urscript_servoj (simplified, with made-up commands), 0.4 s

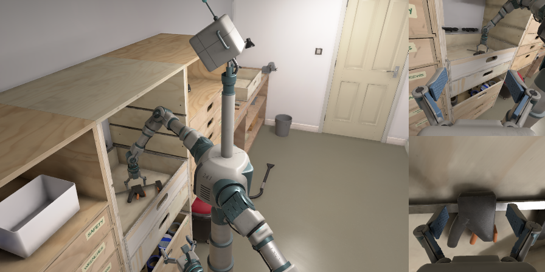R joints -52 116 1 93 -67 37 90, 361 -550 24, 0 1 -100, -100 -9 0, 96. L joints -41 55 29 138 141 -52 107, 268 197 285, 24 -97 -3, -97 -24 9, 96. Torso joints 558. Base. Camera 398 1027 1216, -26 -84 -48, -95 30 -1
right: servoj([-0.9095, 2.0282, 0.0091, 1.6263, -1.1747, 0.6489, 1.5630])
right: rq_move(0)
left: servoj([-0.7204, 0.9534, 0.5090, 2.4158, 2.4655, -0.9021, 1.8638])
left: rq_move(0)
set_torso([0.558])
set_base([0.000, 0.000, 0.0000])

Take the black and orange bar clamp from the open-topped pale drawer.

right: servoj([-0.9068, 2.0266, 0.0078, 1.6275, -1.1752, 0.6476, 1.5623])
right: rq_move(130)
set_base([0.000, 0.000, -0.0002])
